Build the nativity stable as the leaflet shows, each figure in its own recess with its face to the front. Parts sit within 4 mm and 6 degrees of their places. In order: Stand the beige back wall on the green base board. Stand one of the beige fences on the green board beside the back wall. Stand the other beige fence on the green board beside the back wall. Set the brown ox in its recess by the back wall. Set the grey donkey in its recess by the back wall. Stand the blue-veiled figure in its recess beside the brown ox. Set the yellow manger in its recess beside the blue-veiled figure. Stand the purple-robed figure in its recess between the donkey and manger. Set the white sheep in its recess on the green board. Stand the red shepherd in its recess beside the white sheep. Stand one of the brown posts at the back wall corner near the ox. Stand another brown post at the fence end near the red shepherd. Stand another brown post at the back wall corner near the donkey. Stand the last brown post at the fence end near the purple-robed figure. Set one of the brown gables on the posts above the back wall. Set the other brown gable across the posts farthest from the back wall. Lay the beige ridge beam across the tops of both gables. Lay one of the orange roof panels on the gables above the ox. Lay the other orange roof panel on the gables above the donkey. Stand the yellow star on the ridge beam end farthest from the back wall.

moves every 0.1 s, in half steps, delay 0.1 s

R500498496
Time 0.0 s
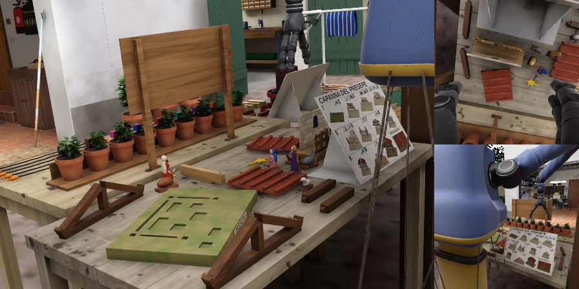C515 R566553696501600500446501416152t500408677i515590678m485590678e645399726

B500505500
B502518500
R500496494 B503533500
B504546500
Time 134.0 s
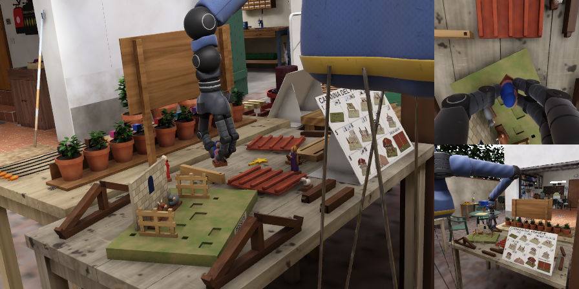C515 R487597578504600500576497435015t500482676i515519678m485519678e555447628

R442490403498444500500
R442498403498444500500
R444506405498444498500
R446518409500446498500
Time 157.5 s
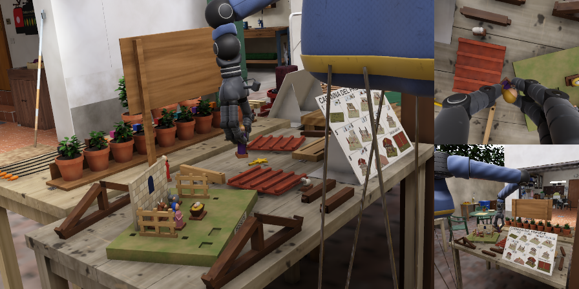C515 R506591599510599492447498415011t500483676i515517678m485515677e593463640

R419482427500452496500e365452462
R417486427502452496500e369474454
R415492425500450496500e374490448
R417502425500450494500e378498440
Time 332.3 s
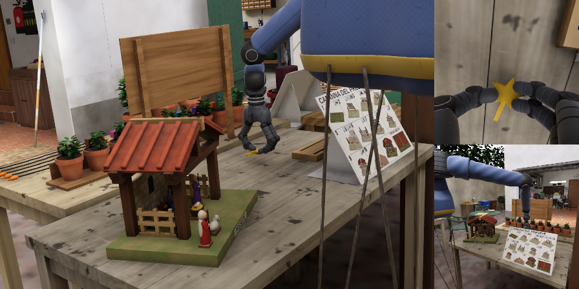C515 R523624675497600501576502435020t500476659i515519660m485518659e607469642

R454412467499548518500e552476505
R452414463497550520500e544482505
R447418459497552522500
R447426457495552522500
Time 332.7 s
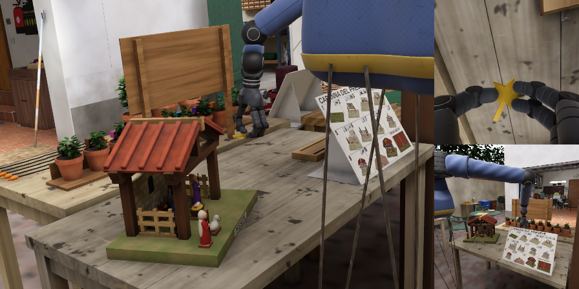C515 R514609670486599504553510416020t500476659i515519660m485518659e615465643

R447432453491552523500
R447438449490552525500
R447444447490552525500e530510498
R448448445488552527500e524516496
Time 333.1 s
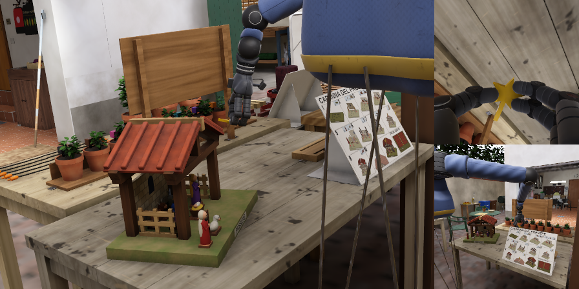C515 R501593660471595508509512401020t500476659i515519660m485518659e625465642

R446452443486550527500e528518496
R452454441484550527500e524526494
R454458439482548527500e524528494
R456458437480548529500e524526494
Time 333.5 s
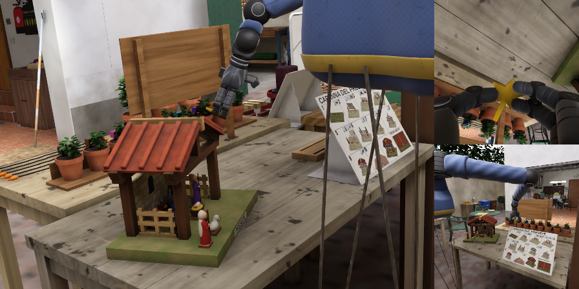C515 R490584648457590512471500404020t500476659i515519660m485518659e630469642

R458462433478548529500
R460462432476546530500t500508495m500496499
R466464430474544532500
R470462430474544532500
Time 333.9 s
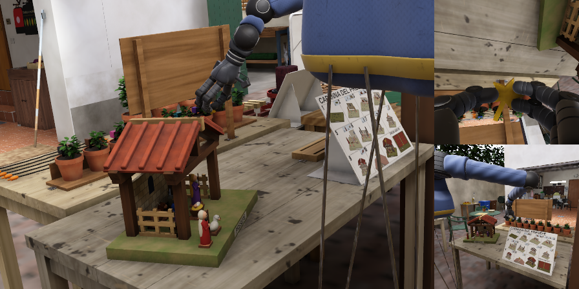C515 R482577636446583515445480419020t500476659i515519660m485518660e632474641

R473464430472542532500e521532491
R473464428470540532500
R477466425468540532500
R479466423468538534500
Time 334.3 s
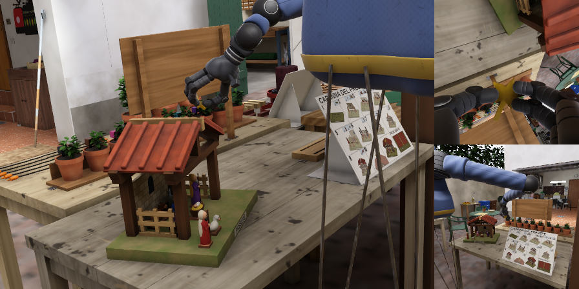C515 R475569622434573519431452446020t500476659i515519660m485519660e635480639

R483466423466536534500
R487464423466534534500e521548483
R491464420464532534500e521550481
R493464420464532534500e523558479
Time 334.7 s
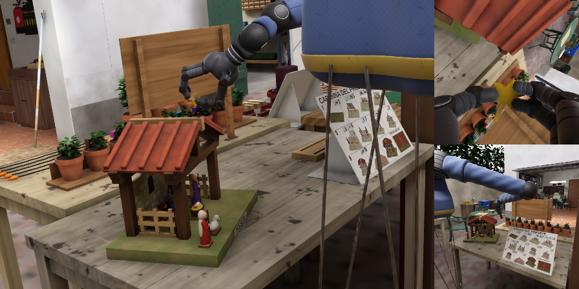C515 R471562607424561522435427481020t500476659i515519660m485519660e638490636

R497466420462530536500e522566473
R501464420460528537500e522570469
R505464420460526537500e522576465
R507464419460524537500e515584459
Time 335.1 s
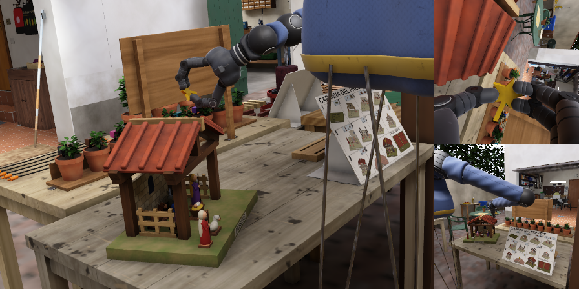C515 R470553589415547524458412521020t500476659i515519660m485519660e641506629

R509468419458522537500e513592451
R511470421458520539500e510600441
R513474423458518539500
R515478423458518539500
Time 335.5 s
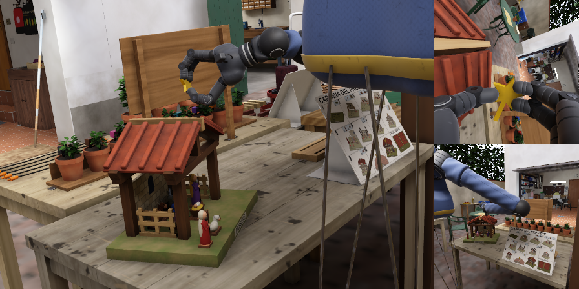C515 R472546572409533525485417554020t500476659i515519660m485519660e642525619

R517482425456516539500
R520488429456514539500e509594421
R520496433456512539500e511580427
R518502437458510537500
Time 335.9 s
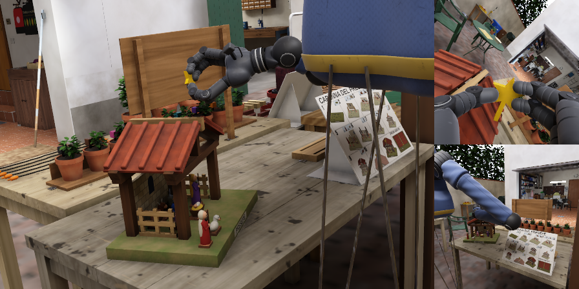C515 R476542560405519526508436576020t500476659i515519660m485519660e643541607

R517508447464506532500
R513514457474504526500
R508522469483502517500
R503528482491500509500
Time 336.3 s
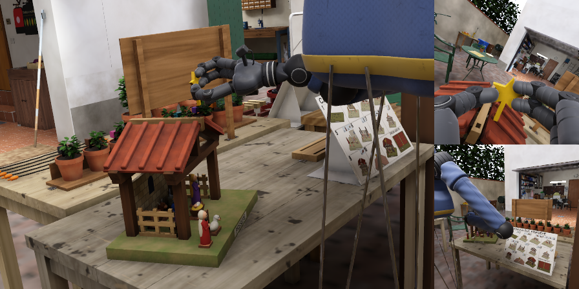C515 R479543549404506527523463590020t500476659i515519660m485519660e645553594

R501518492496500504500
hold
R500500496
hold
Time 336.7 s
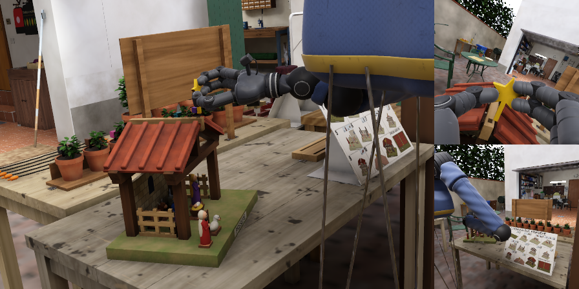C515 R480547547404503527525468591020t500476659i515519660m485519660e647555591

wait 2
R500498496
R498500494500500502500
R497500492500498502500
R497500492500498502500
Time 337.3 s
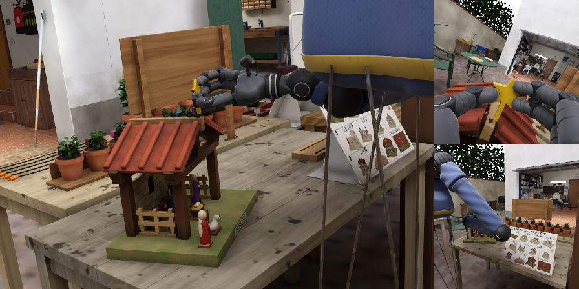C515 R479547547404502527525468592020t500476659i515519660m485519660e647556591

R497500492500498502500e499492508
R497502492
R498502494500500502500
R500504494
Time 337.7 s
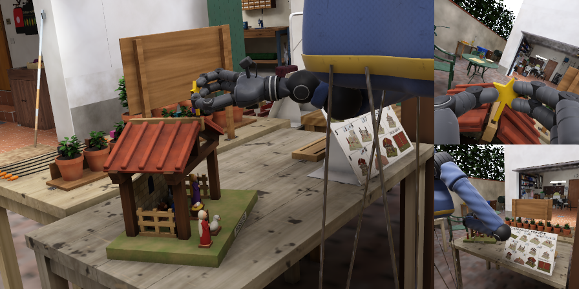C515 R479548546404501526525469592020t500476659i515519660m485519660e646555591

R500506496i500495498m500496500
R500506496
R500508496
R500510498
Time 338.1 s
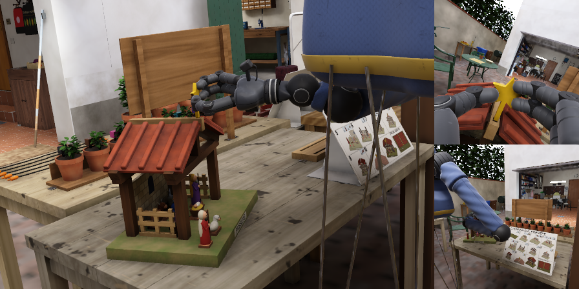C515 R479549546404500526525469592020t500476659i515519660m485519661e646556590

R500512498
R500510498
R500510496
R500508496
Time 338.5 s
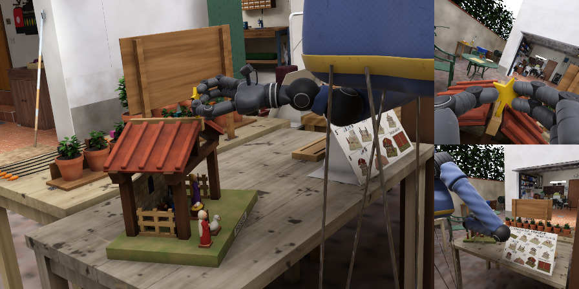C515 R479552546404500526525469592020t500476659i515519660m485519661e647556590

R500504496
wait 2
Rt500504498i500498499m500498499
R502498496t500499500i500499500m500499500
Rt500498500i500501500m500501500
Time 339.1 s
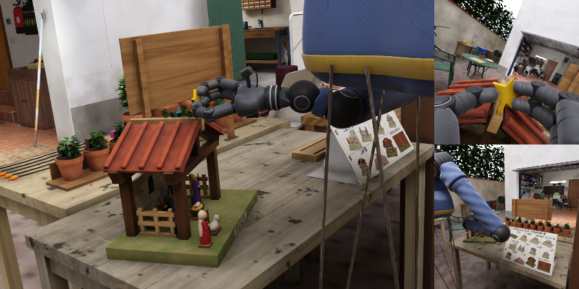C515 R479553546404500526525469592021t500476659i515519660m485519661e647556589

Rt500497500i500503500m500503500
Rt500496500i500505500m500505500
Ri500506500m500507500
Rt500502500i500501500m500501499
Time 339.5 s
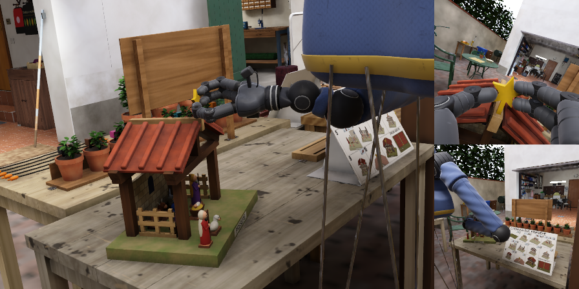C515 R479553546404500526525469592026t500473659i515522660m485522661e647556589

R514496493t500496500i500508500m500507499
R533496488t500490503i500515507m500515506e530488504
R555482480t500485512i500516514m500516514e546482503
R567460476t500485515m500510512e554482501
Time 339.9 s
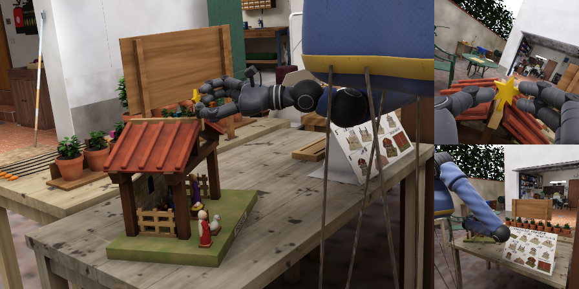C515 R484553544404501526525469592046t500465661i515534665m485534665e652555589

R574450471i500505508m500505508e560482496
R576454471i500505504m500505504e564482494
R567462476t500499502
R553472481m500502501
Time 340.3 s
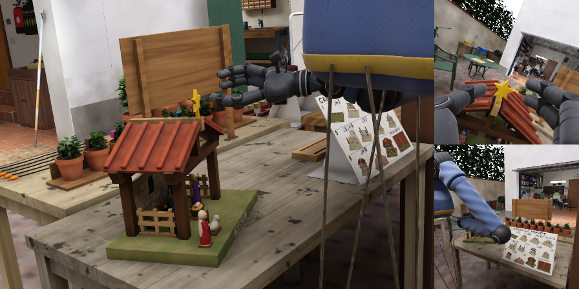C515 R498544540403501526524469592068t500453675i515543676m485544676e661552588

R533484486
R513492491
hold
hold
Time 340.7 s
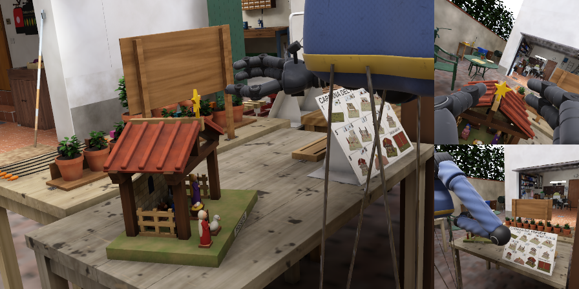C515 R506541537404501526525469592070t500453676i515546676m485546677e668551586

hold
hold
hold
R502500494
hold
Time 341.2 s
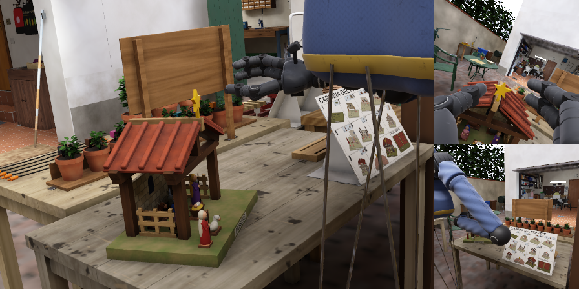C515 R505540537404500526525469592070t500453676i515546676m485546677e668551586

hold
hold
hold
hold
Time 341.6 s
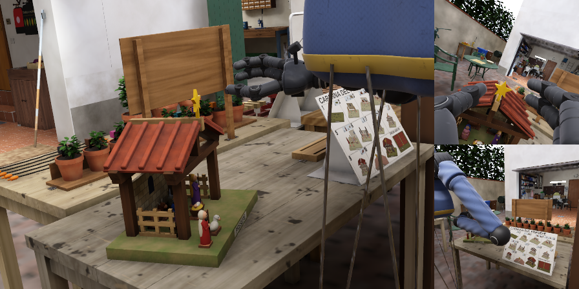C515 R506541537404500526525469592070t500453676i515546676m485546677e668551586

hold
hold
hold
hold
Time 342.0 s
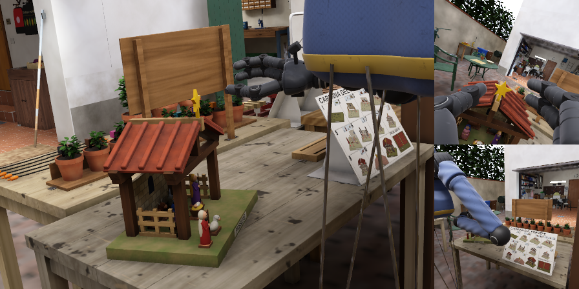C515 R505541537404500526525469592070t500453676i515546676m485546677e668551586

done
